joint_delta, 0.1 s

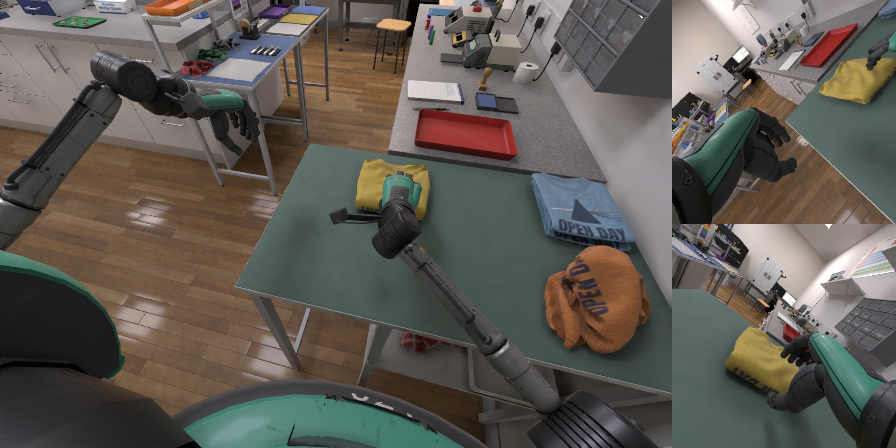R joints 24 11 -50 96 -30 -61 60, 542 16 967, 50 1 -87, 87 2 50, 59, tips 15 10 124, 21 84 125, 4 84 125, -13 85 121, -28 87 109. L joints 13 57 1 112 63 -67 0, 498 330 1102, 17 -6 -98, -93 32 -18, 27, tips 15 -26 125, 21 -67 125, 4 -68 125, -13 -68 121, -28 -70 109. Torso joints 377. Base. Head 15 50. Camera 81 22 1430, 61 17 -78, 26 -97 0

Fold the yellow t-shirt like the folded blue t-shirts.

R499501499501499502500499t500500500i500500500m500500500r500500500l500500500 L502501500500502497500501t500500500i500500500m500500500r500501500l500501500 B500500500
